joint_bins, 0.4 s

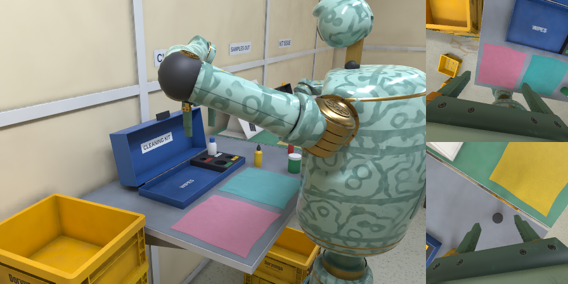R joints 108 98 -112 113 -138 87 -142, 370 -557 134, 24 -23 -94, -70 -72 0, 73. L joints 122 41 -98 110 -104 112 -149, 413 166 311, 0 0 -100, 0 -100 0, 110. Torso joints 384. Base. Camera -111 943 587, 50 -80 -32, -85 -53 0

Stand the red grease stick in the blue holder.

118 121 115 118 131 101 146 131 128 128 128 128 128 128 128 255 128 128 128 128
